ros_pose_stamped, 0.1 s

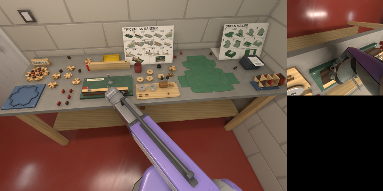R 516 533 43, 88 -10 -46, -30 64 -71, 3, tips 16 31 122, 16 65 123, 7 33 70, -8 28 65, -17 31 57. Base. Camera 25 198 780, 57 20 -80, 33 -94 0
pose: {position: {x: 0.5157, y: 0.5334, z: 0.0431}, orientation: {x: -0.338, y: 0.784, z: -0.260, w: 0.451}}
gripper: {position: 0.0027}
thumb: {thumb_x: 0.0158, thumb_y: 0.0309, thumb_z: 0.1221}
index: {index_x: 0.0155, index_y: 0.0645, index_z: 0.1226}
middle: {middle_x: 0.0067, middle_y: 0.0328, middle_z: 0.0703}
ring: {ring_x: -0.0076, ring_y: 0.0283, ring_z: 0.0651}
little: {little_x: -0.0171, little_y: 0.0309, little_z: 0.0569}
base: {forward: 0.0000, left: 0.0000, turn_left: 0.000}

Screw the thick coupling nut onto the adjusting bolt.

pose: {position: {x: 0.5183, y: 0.5325, z: 0.0449}, orientation: {x: -0.263, y: 0.857, z: -0.068, w: 0.438}}
gripper: {position: 0.0102}
thumb: {thumb_x: 0.0148, thumb_y: 0.0259, thumb_z: 0.1221}
index: {index_x: 0.0147, index_y: 0.0693, index_z: 0.1224}
middle: {middle_x: 0.0067, middle_y: 0.0328, middle_z: 0.0793}
ring: {ring_x: -0.0086, ring_y: 0.0303, ring_z: 0.0741}
little: {little_x: -0.0171, little_y: 0.0310, little_z: 0.0627}
base: {forward: 0.0000, left: 0.0001, turn_left: 0.000}
